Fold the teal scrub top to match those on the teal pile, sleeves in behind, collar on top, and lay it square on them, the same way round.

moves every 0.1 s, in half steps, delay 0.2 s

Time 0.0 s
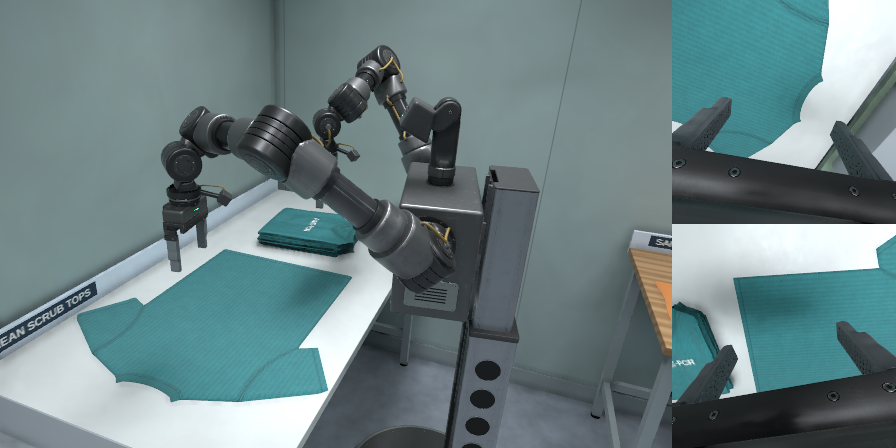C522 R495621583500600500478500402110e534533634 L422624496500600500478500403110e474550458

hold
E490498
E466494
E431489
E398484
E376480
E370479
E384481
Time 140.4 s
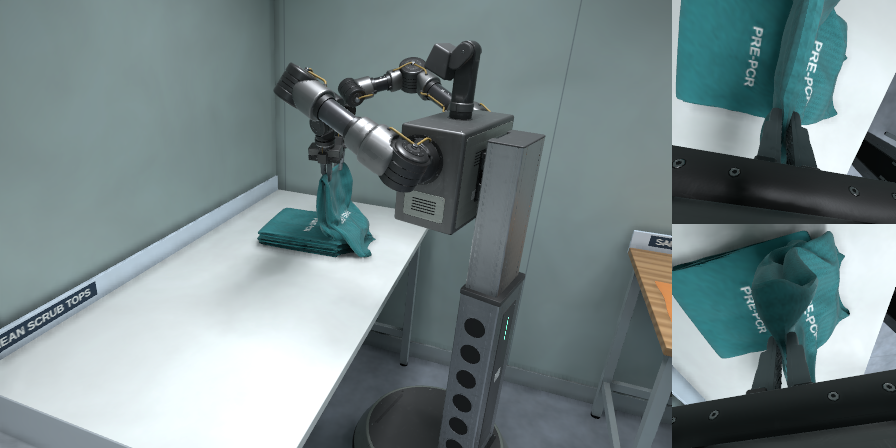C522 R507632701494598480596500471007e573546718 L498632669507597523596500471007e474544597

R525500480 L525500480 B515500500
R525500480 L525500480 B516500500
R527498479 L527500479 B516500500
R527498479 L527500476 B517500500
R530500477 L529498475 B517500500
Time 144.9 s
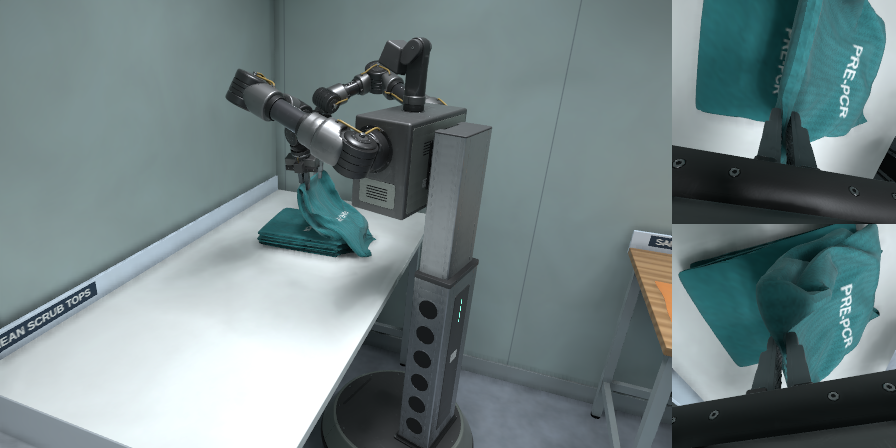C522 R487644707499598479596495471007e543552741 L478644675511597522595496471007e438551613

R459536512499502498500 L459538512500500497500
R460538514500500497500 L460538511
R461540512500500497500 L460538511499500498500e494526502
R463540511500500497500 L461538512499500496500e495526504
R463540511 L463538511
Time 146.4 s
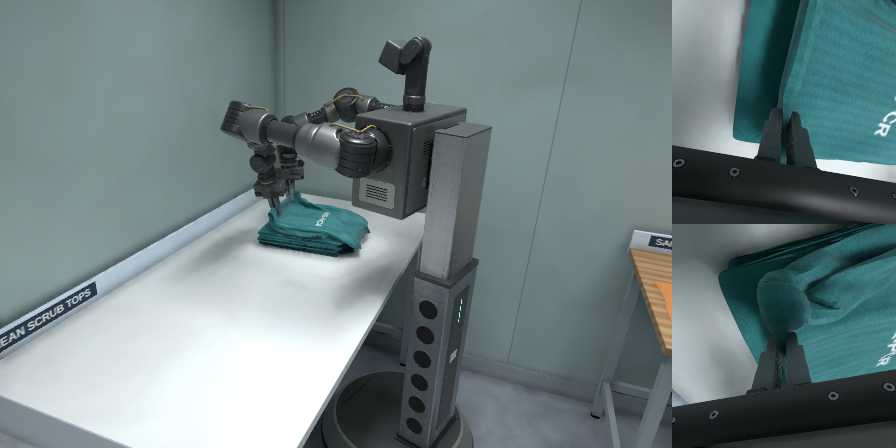C522 R461671715506597477595487471007e516576720 L451671683519596520595487471007e434573614

R491512505500502500500 L490512503
L496506501500500500500
hold
R500498500500500500500
hold
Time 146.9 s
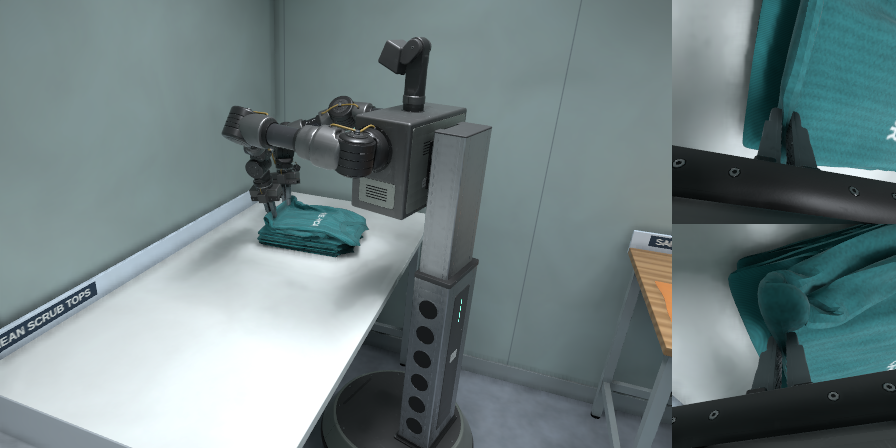C522 R458675716507597476595486471007e512582715 L448675684520596519595487471007e434576616

hold
hold
L500498500
hold
hold
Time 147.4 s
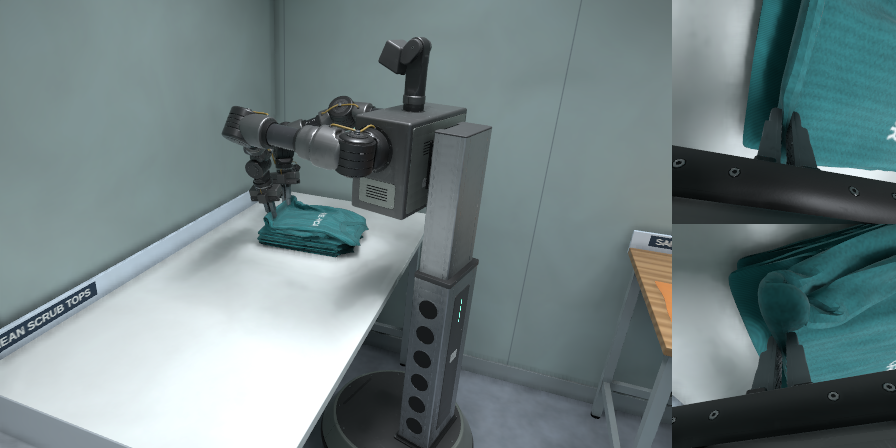C522 R458675716507597476595486471007e512582714 L448675684520596519595487471007e434576616

L500498500
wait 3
R496502501 L496502501
R490506503501500502500 L491506502
R487508503 L487508503500500503500
R485510504501500504500 L485510504501500504500
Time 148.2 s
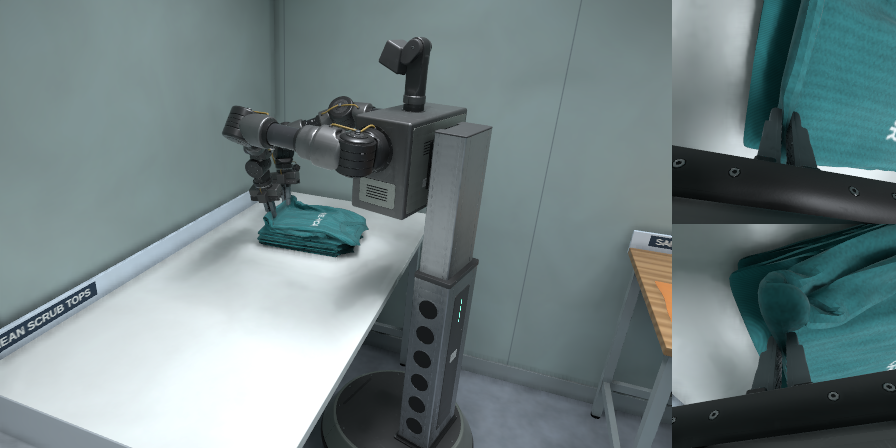C522 R457675716507597476595486471007e512582714 L447675684519596519595487471007e434576616

R484512505 L484512505502500506500
R485514507502502506500 L485514507
R485514504502502506500 L487514506502500506500
R487514506502500506500 L487514503502500506500
R488514504501500504500 L488514501502500506500
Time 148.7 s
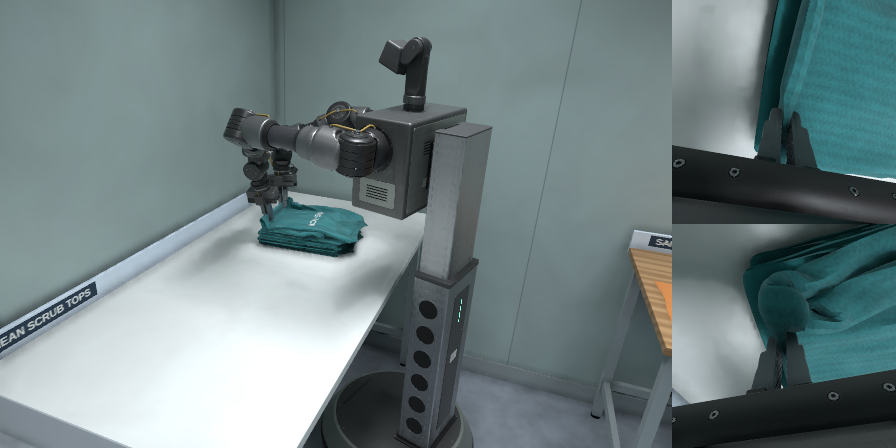C522 R454678717503597477595490471007e510586711 L444678685517596520595490471007e435578617

R490514503501500504500 L490512503
hold
L496506501
hold
hold
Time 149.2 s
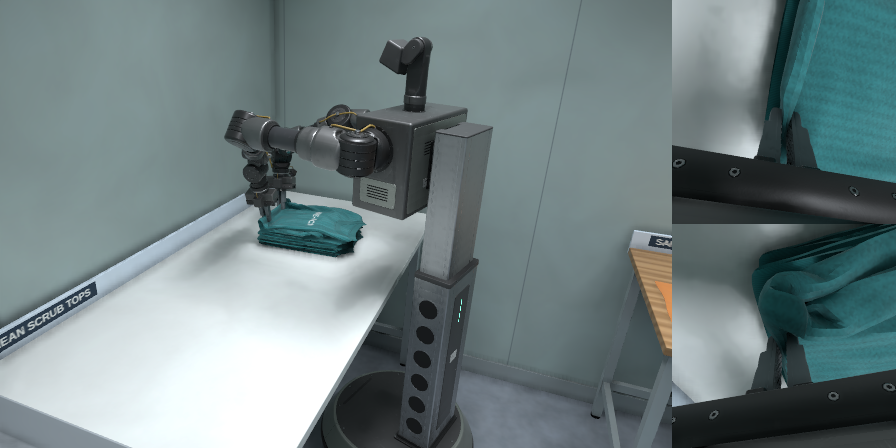C522 R452680718501598478595493471008e510589710 L442680686514597521595492471008e435580617

R490506503502500503515 L488506501501500504515
R482504506503500508532 L481506505502500509532
R476504509503500510500 L475504507503500513500
R475504510503500510540 L473504508503500513540
R478502507503500510529 L479500509503500510530
R482496504504500512520 L484496505503500510521
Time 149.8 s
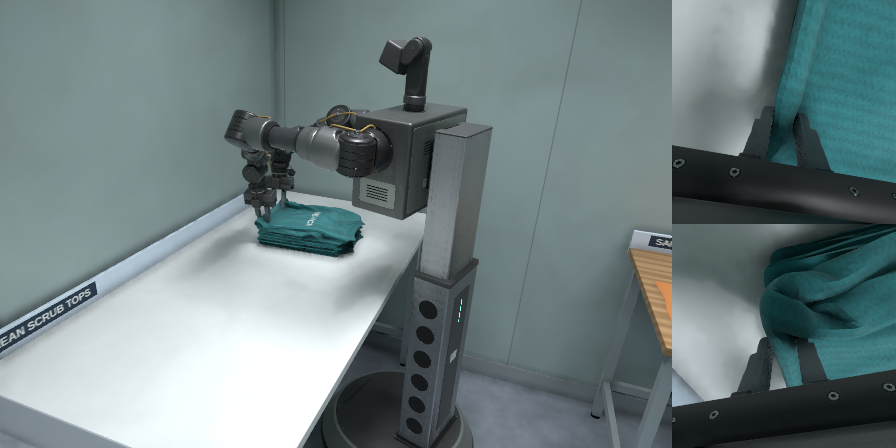C522 R449681719496598479596497471033e510589710 L439680687509597522596498471032e435580618

R488486504503500510500 L487484503503500508500
R490474503 L491474502502500506500
R492462503501500504500 L492462503
R497454500 L498454501
R507444499 L506444498501500502500
